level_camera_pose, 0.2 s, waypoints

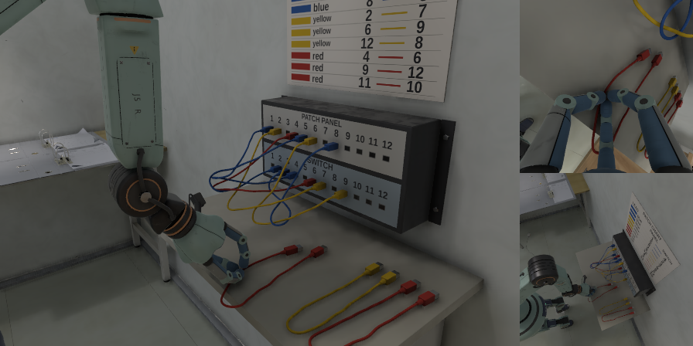R -53 398 600, 54 78 32, 78 -31 -54, 5, tips 0 -10 144, 10 5 145, -9 5 145. Base. Camera 414, -1 34 94, 100 3 0
R487600400554578532578469446005t500500500i500500500m500500500 B500500500

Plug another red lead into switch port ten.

R487595400553578532578469446025t500485504i507504501m493505502
